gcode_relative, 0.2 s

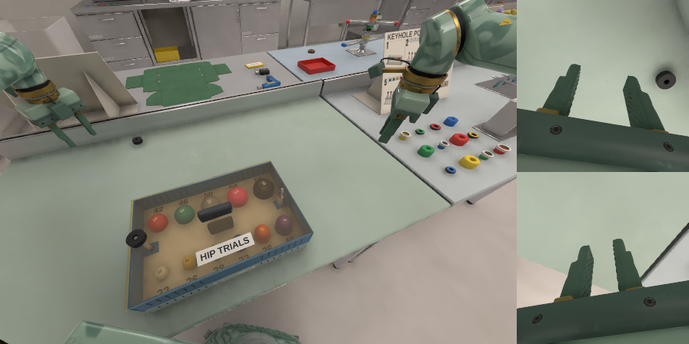R 610 -254 162, 0 0 -100, 94 -33 0, 24. L 545 591 108, 0 0 -100, 94 -33 0, 50. Base. Camera 192 11 456, 64 9 -76, 14 -99 0

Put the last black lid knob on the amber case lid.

M100 (base) 1.4 19.0 -4.5
